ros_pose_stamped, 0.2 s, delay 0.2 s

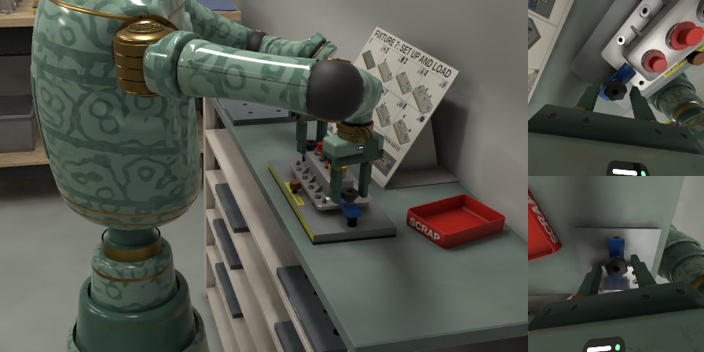R 435 -155 78, 1 0 -100, -94 -34 -1, 52. L 407 99 79, 0 1 -100, -81 -59 0, 52. Base. Camera 91 -1375 691, 13 90 -42, 99 -13 3
right_pose: {position: {x: 0.4345, y: -0.1554, z: 0.0779}, orientation: {x: -0.818, y: 0.576, z: -0.004, w: 0.001}}
right_gripper: {position: 0.0518}
left_pose: {position: {x: 0.4067, y: 0.0994, z: 0.0789}, orientation: {x: -0.891, y: 0.454, z: 0.002, w: 0.002}}
left_gripper: {position: 0.0522}
base: {forward: 0.0000, left: 0.0000, turn_left: 0.000}

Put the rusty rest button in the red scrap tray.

right_pose: {position: {x: 0.4330, y: -0.1531, z: 0.1102}, orientation: {x: -0.822, y: 0.569, z: -0.003, w: 0.001}}
left_pose: {position: {x: 0.4049, y: 0.1003, z: 0.1127}, orientation: {x: -0.889, y: 0.458, z: 0.006, w: -0.001}}
